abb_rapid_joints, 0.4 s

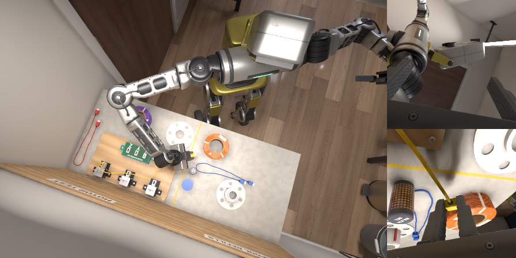R joints 81 88 -109 112 -66 57 101, 310 -316 62, -4 52 -85, -100 4 6, 16. L joints 135 118 -117 105 2 102 -140, 213 363 413, -11 -97 23, 32 19 93, 110. Torso joints 474. Base. Camera 423 -321 1187, -20 4 -98, 21 98 -1
T_ROB_R: MoveAbsJ [81.3,88.3,-109.0,111.5,-65.9,57.2,101.3], vmax, fine, tool0;
T_ROB_R: g_MoveTo 15.8;
T_ROB_L: MoveAbsJ [135.3,118.3,-117.5,104.8,2.1,101.7,-140.4], vmax, fine, tool0;
T_ROB_L: g_MoveTo 110.0;
Set_torso [474.0];
Set_base [0.0,0.0,0.0];

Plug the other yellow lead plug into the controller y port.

T_ROB_R: MoveAbsJ [88.0,88.4,-101.0,116.0,-86.6,81.6,129.0], vmax, fine, tool0;
T_ROB_R: g_MoveTo 0.0;
Set_base [-0.1,0.0,0.0];
